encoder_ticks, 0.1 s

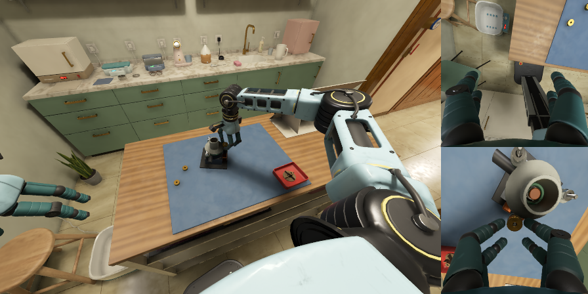R joints 95 54 -103 88 -87 81 -148, 522 -296 115, 0 0 -100, 100 4 0, 28, tips 18 -22 131, 19 22 131, -19 21 131, -19 -21 131. L joints 130 63 -104 126 -62 98 -27, 352 213 296, 0 0 -100, 0 -100 0, 112, tips 19 66 131, 19 -66 131, -19 -66 131, -19 66 131. Torso joints 744. Base. Head -28 47. Camera 124 -38 584, 60 -33 -73, -47 -88 0
3126,2660,880,3055,1057,2970,361,28,18,-22,131,19,22,131,-19,21,131,-19,-21,131,3532,2762,864,3478,1338,3157,1735,112,19,66,131,19,-66,131,-19,-66,131,-19,66,131,744,0,0,2048,1726,2577

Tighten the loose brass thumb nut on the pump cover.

3125,2648,878,3036,1060,2968,169,29,18,-23,131,19,22,131,-19,22,131,-19,-22,131,3531,2763,863,3480,1337,3156,1736,112,19,66,131,19,-66,131,-19,-66,131,-19,66,131,745,0,0,2048,1728,2578
